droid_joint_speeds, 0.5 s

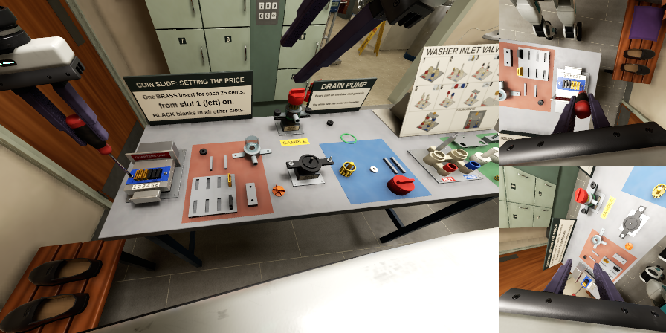R joints 115 56 -67 118 -77 90 144, 429 -159 349, 50 32 -80, -81 -16 -57, 54. L joints 113 45 -95 89 -74 101 -126, 489 258 208, 0 0 -100, -18 98 0, 29. Torso joints 368. Base. Head -13 52. Camera 144 -16 451, 61 -14 -78, -22 -98 0

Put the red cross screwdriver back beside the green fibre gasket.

[0.00, 0.00, 0.00, 0.01, 0.00, 0.00, 0.00, 0.58, 0.25, -0.16, 0.01, -0.01, 0.21, -0.11, 1.36, 1.00, 0.002, 0.000, 0.000, 0.000, 0.00, 0.00]
